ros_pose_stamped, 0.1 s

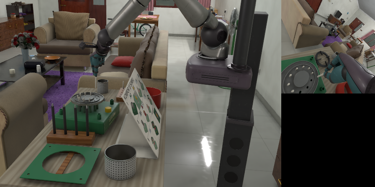R 610 70 246, 4 -5 -100, 70 -71 7, 0, tips 16 39 124, 17 53 126, 6 44 65, -10 42 58, -22 41 52. Base. Camera -37 1343 666, 29 -89 -35, -95 -31 3
pose: {position: {x: 0.6101, y: 0.0700, z: 0.2459}, orientation: {x: 0.925, y: 0.379, z: 0.010, w: 0.032}}
gripper: {position: 0.0000}
thumb: {thumb_x: 0.0156, thumb_y: 0.0389, thumb_z: 0.1244}
index: {index_x: 0.0170, index_y: 0.0533, index_z: 0.1262}
middle: {middle_x: 0.0065, middle_y: 0.0443, middle_z: 0.0650}
ring: {ring_x: -0.0098, ring_y: 0.0424, ring_z: 0.0575}
little: {little_x: -0.0219, little_y: 0.0413, little_z: 0.0521}
base: {forward: 0.0000, left: 0.0000, turn_left: 0.000}

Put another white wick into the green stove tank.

pose: {position: {x: 0.6062, y: 0.0871, z: 0.2158}, orientation: {x: 0.933, y: 0.357, z: 0.010, w: 0.032}}
thumb: {thumb_x: 0.0166, thumb_y: 0.0461, thumb_z: 0.1225}
index: {index_x: 0.0175, index_y: 0.0458, index_z: 0.1238}
middle: {middle_x: 0.0065, middle_y: 0.0443, middle_z: 0.0654}
ring: {ring_x: -0.0099, ring_y: 0.0425, ring_z: 0.0574}
little: {little_x: -0.0212, little_y: 0.0409, little_z: 0.0526}
base: {forward: 0.0000, left: -0.0001, turn_left: 0.000}
